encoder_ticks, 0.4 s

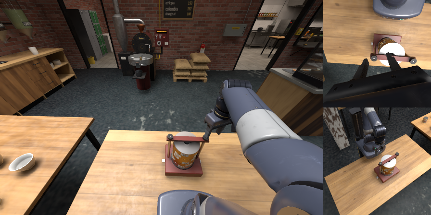R joints 14 -4 99 0 85 145, 328 -66 413, 0 0 -100, -36 93 0, 54. Torso joints 539. Base. Camera 24 156 815, 77 2 -64, 3 -100 0
2204,2000,3177,2047,3013,3697,54,539,0,0,2048

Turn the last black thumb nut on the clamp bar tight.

2205,1989,3176,2046,3028,3696,54,539,0,0,2048
